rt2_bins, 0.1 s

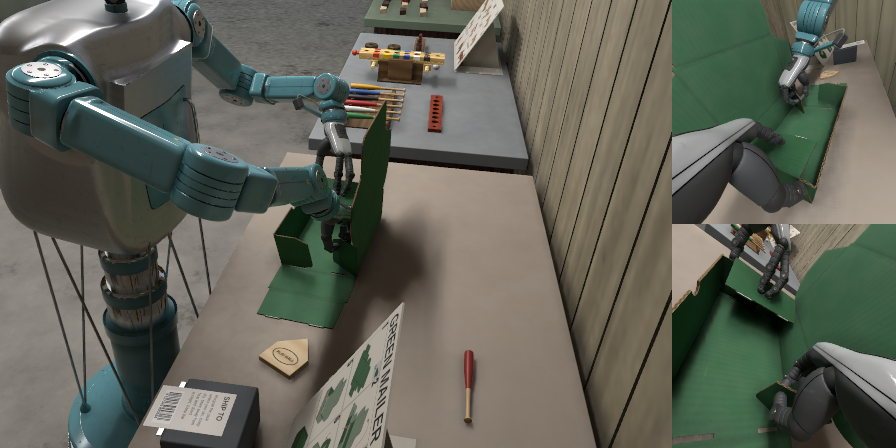R 482 33 41, 2 -1 -100, 59 81 0, 0, tips 18 36 108, 19 49 108, 6 45 61. L 395 252 83, -26 -26 -93, -76 65 4, 76, tips 18 -22 123, 23 -105 125, 17 -120 120. Base. Camera 685 -1021 777, -17 83 -53, 98 22 3

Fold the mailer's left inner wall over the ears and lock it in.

0 128 128 128 128 128 128 255 128 128 128 128 128 128 128 128 128 128 128 128 131 132 130 94 128 128 128 128 128 128 128 128 128 128 128 128
